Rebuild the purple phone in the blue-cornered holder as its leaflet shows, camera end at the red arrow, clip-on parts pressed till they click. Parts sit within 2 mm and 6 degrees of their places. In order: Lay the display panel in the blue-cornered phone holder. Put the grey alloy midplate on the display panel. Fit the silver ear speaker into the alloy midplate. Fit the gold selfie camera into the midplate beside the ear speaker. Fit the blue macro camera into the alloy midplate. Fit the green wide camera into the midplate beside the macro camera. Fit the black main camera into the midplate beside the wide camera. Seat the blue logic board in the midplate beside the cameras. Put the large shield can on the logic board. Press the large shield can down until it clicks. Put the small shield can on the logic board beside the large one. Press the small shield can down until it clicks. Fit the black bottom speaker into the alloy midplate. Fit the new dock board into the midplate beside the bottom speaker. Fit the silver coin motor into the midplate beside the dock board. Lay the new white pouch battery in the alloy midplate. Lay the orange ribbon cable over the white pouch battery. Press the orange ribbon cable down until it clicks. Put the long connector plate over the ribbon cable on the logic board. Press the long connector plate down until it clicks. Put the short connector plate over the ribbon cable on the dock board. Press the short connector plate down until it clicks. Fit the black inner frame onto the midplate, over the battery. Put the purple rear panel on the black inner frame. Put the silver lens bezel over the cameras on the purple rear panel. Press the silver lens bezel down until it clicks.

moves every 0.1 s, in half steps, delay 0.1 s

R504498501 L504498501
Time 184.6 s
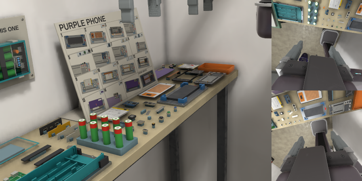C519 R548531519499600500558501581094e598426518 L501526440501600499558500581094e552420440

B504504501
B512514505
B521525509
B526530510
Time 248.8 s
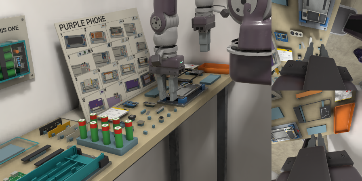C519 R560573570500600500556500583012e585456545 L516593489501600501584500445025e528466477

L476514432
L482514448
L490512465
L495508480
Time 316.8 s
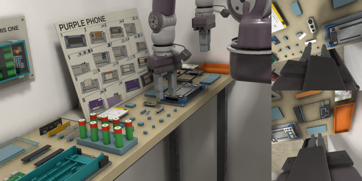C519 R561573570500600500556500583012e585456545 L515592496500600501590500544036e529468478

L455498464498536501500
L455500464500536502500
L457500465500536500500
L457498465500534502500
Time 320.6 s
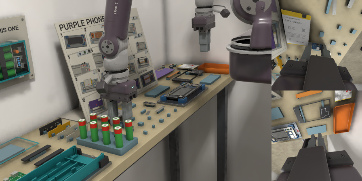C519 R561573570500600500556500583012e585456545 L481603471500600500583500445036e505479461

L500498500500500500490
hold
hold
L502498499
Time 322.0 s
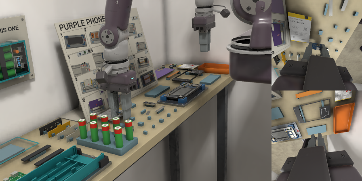C519 R561573570500600500556500583012e585456545 L482596471500600500583500445031e508474460

L533498576
L539498590
L544498596
L544498597
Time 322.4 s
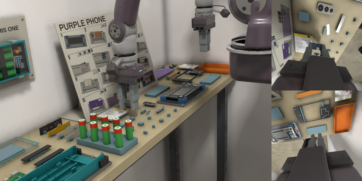C519 R561573570500600500556500583012e585456545 L488595487500600499583500445031e514474470

L544498597
L544498597
L542498597
L540500595
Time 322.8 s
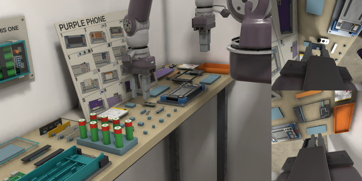C519 R561573570500600500556500583012e585456545 L497595509500600499583500445031e522476483

L540502588
L533506572
L525512558
L516514537
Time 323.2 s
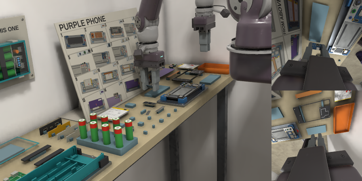C519 R561573571500600500556500583012e585456545 L506596528500600499583500445031e528482493

L510512519
L505508505
L500504500
L500504498
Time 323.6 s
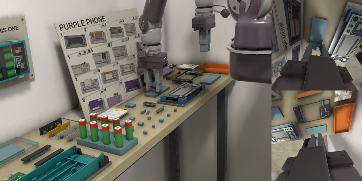C519 R561573571500600500556500583012e585456545 L508599534500600500583500445031e530486496

L500506498
L500506498
L501504496
L501502496
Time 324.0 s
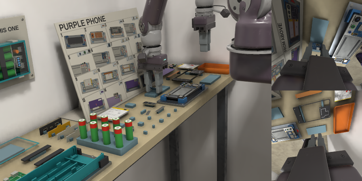C519 R561573571500600500556500583012e585456545 L508600534500600500583500445031e530487496

hold
L500498498
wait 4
L499498496
hold
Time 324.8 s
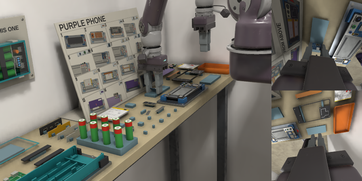C519 R561573571500600500556500583012e585456545 L508601534500600500583500445031e530487497

hold
hold
L500498498500500500510
L500498498500500500507
hold
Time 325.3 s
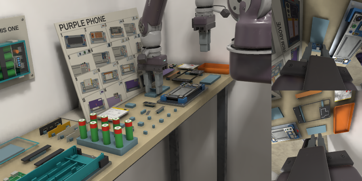C519 R561573571500600500556500583012e585456545 L508601534500600500583500445040e529487496

hold
L500496498
L500492498
L501486496500498500500
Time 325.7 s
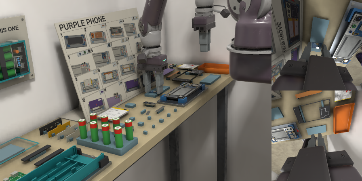C519 R561573571500600500556500583012e585456545 L508600534500600500583500445038e529487496

L501484496500494500500
L500488498502486500500
L500492498502474500500
L500496498500468498497
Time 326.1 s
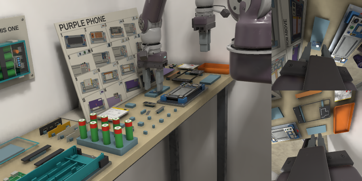C519 R561573570500600500556500583012e585456545 L508598534500600500588501452038e530485496

L500498498500464498500
L500498498500464500500
L502498499500464500500
L502498499500464500500
